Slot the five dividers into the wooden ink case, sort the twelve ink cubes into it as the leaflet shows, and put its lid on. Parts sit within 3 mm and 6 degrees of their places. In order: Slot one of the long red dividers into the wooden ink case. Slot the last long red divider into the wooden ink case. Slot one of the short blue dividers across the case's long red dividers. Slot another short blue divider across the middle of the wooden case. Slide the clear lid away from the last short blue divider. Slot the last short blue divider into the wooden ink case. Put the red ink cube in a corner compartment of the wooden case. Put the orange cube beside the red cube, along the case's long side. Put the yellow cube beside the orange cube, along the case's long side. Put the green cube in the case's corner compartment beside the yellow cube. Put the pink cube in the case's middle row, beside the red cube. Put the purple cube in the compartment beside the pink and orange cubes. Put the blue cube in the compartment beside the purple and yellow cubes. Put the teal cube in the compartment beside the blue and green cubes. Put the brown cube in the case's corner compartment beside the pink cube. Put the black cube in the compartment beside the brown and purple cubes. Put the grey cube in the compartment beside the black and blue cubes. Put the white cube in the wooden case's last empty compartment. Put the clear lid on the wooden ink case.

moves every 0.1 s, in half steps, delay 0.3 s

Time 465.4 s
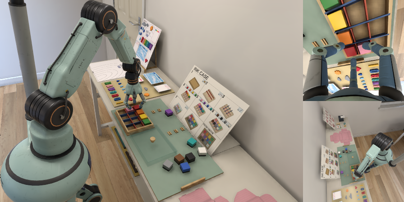C536 R490690506505600498409506541051t500467647i529517646m471517647e458558461

R616500503505530504500
R616500503503528503500
R609504503502526504500
R578516502500518503500
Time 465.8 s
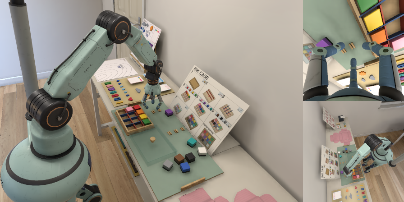C536 R515690507501600499421501561051t500467647i529517646m471517647e471567460

R547526501500510500500
R520518501501504498500
R506506500
hold
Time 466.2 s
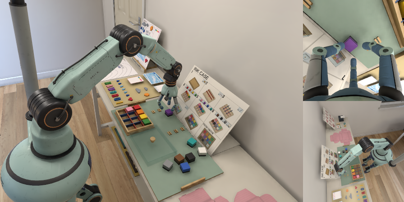C536 R532694507498600500430499571051t500467647i529517646m471517647e480579460

hold
R500508500
R502514501
R502514501
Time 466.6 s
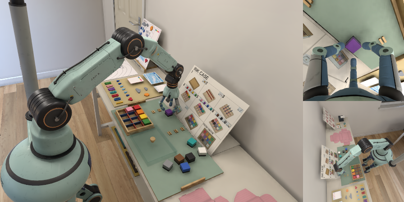C536 R533694507499600500430499572051t500467647i529517646m471517647e481580460

R500514500t500505500i496498500m504498500
R498512499
R500508500t500505500m504498500
Rt500505500i496498500m504498500
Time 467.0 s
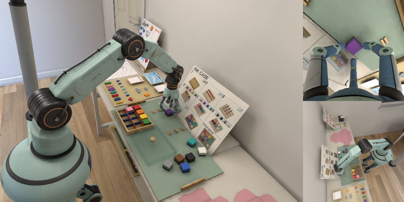C536 R533697507499600500430499571050t500467647i529516646m471517647e481582461

R500500500t500505500i496498500m504497500
Rt500505500m504497500
R500498500t500502499i498499499m502499499
R500490500t500505497i494496497m506496497
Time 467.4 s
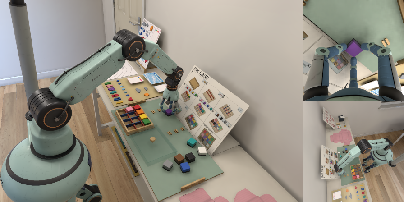C536 R533698507499600500430499571040t500473647i525515647m476514647e482582461

R494480498t500508496i490493495m511494495
R471460493t500506498i492495497m508495497
R441444488500502500500
R409448482500504500500t500506498
R388464476500504500500t500507498m508496497
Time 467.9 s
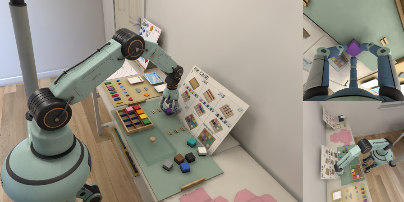C536 R532695507499600500430499572037t500474646i524514646m477514646e479577460

R379482474499504502500t500508497i491495497m510495496
R374494475499504502500t500509497i489495496m511494496
R374500475499504502500
R379504474
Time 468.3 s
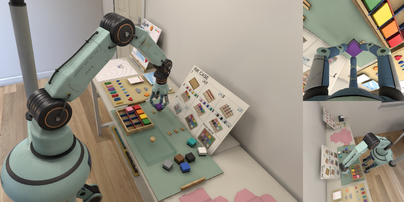C536 R512685503500600501432499573037t500474646i524514646m477514646e467560456

R409516482499502502500t500508497i489494496
R445528490
R476522495t500506498i491495497m509495497
R493508499t500505498i493496497m507496497
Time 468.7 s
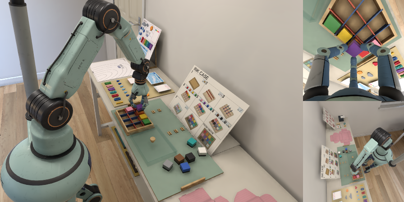C536 R486686497500600501434500575037t500475646i524514646m477514646e456552454

hold
hold
R500512497508502499500i492496498
R500524494517504496500
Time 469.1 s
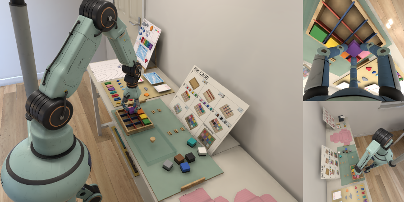C536 R481689496500600500434500575037t500475646i524514646m477514646e456553456

R500526494513504498500
R500524497
R502518501
R500512500t500504499i494497498m506497498
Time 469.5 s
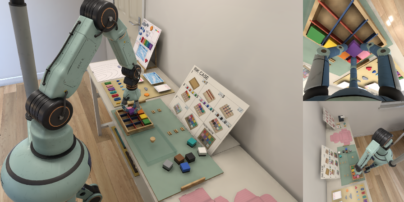C536 R481692496501600507435495576038t500475646i524514646m477514646e458553455

R500506500501500498500t500501500i498499500m502499500
Rt500499500i501501500m499501500
Rt500497500i503502500m497502500
R500500500t500496500i503502500m497502500
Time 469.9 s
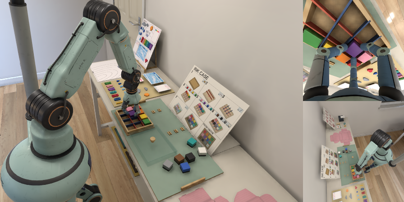C536 R481696496501600508436495577038t500474646i524514646m477514646e459555457

hold
hold
Rt500498500
hold
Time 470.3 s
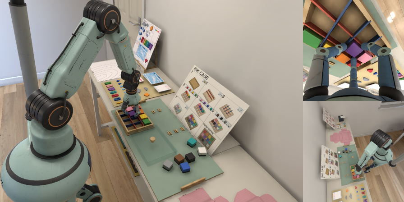C536 R481696496501600508436495577043t500472647i527515647m474515646e459555457

R500498500
R500496500m499500500
R500492500
R501486498t500498500i502501500m498501500
R508472488
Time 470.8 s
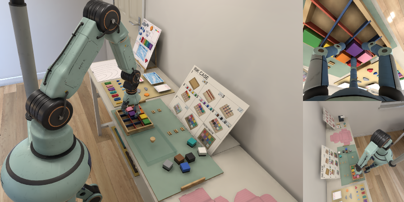C536 R481696496502600508436495577047t500468647i528516647m473516646e459555457

R521460470499504502500
R544464440499508502500
R568476413499514502500
R578490398497520503500
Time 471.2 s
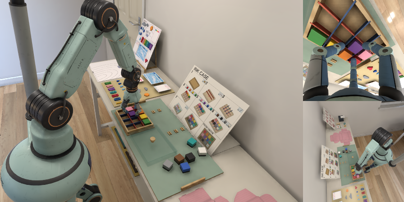C536 R483690493501600508437495577051t500467647i529517647m471517646e457551452

R578496396496524502500
R578500396496526502500
R579500394496526502500
R581500395494526500500
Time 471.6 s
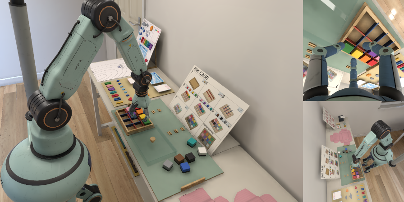C536 R498687472500600507448494585051t500466647i529517647m471517646e463548440

R579500397494526500500
R579502397494526500500
R579502394494528500500
R578500396494528500500
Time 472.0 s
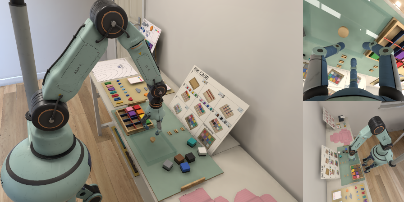C536 R515686450500600505465496594051t500466647i529517647m471517646e471550430

R579502397494526500500
R579508397496522499500
R576518401497518500500
R555534428497512500500
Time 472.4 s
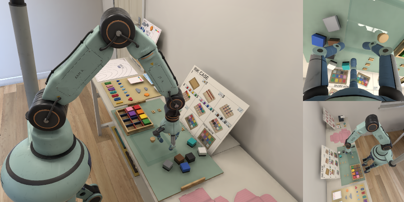C536 R532687427499600502485498599051t500466647i529517647m471517646e479554420

R531542461
R513528485
R504510495
hold
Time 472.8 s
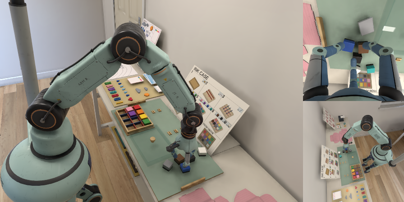C536 R544692412499600501494499600051t500466647i529517647m471517646e487561413

hold
R499506502500502500500
R499514502
R502516501
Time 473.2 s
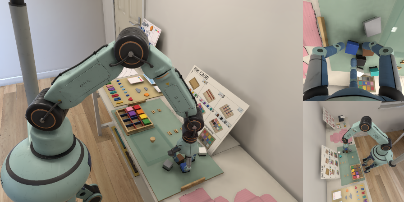C536 R545694410499600501494499600051t500466647i529517647m471517646e489564412

R502514501t500505500i495497500m504497500
R500512500
R500508500t500505500
Rt500505500i495497500m504498500
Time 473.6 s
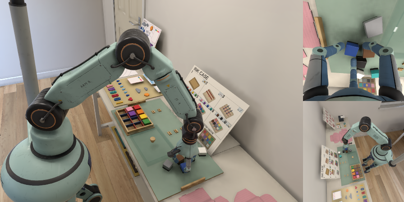C536 R545697411499600501495499600050t500467647i529517647m472517646e491566412

Rt500505500i495497500m504498500
Rt500499500m501499500
Rt500503499i496498499m503498499
R500492500t500507497i493496496m508496497
R500478500t500510497i491495496m510495496
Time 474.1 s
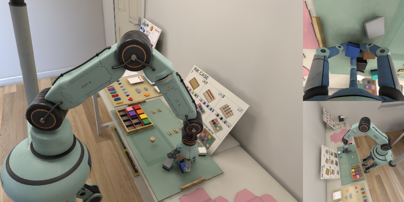C536 R545698411499600501495499600039t500473647i524514647m475514647e491566412

R500448500t500507498i493496497m508496497
R493426505500502500500i493495497
R470428535500508500500i492495497
R445448569500516500500t500507497i491494496m509495496
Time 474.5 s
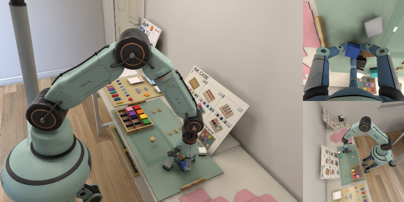C536 R545693411499600501495499600038t500474646i523514647m476514646e488563412

R432474590500530500500t500508497i490494496m510494496
R427492596502544501500i489493496m511494496
R424500596502554501500i489494495
R423502597502560501500
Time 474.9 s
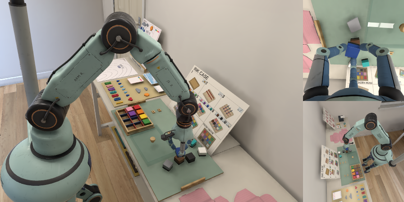C536 R535681423500600500508500600037t500474646i523513646m476513646e477552418

R422502599500564503500
R424500599500566503500
R424500599502566501500
R422502599502564501500
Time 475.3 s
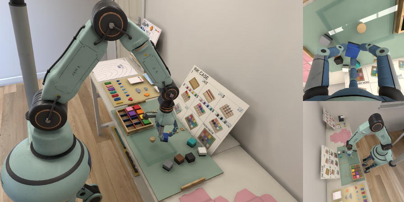C536 R520681442500600500544500590037t500474646i523513646m476513646e471548425

R423502600502564501500
R423502600502564501500
R424510599502556501500
R428522591502546501500
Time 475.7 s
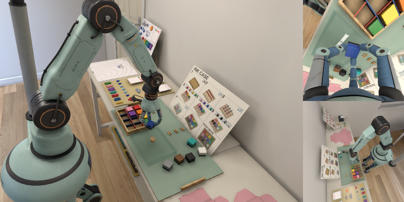C536 R501681466500600499584500554037t500474646i523513646m476513646e461546437

R451536566502530501500
R474542536503516503500
R490530515
R499510504503502500500
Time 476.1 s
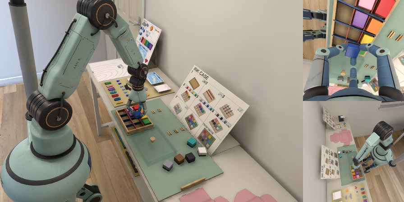C536 R487685484500600499597500522037t500474646i523513646m476513646e457549448

hold
hold
R497512500507498498500
R497524497512496495500
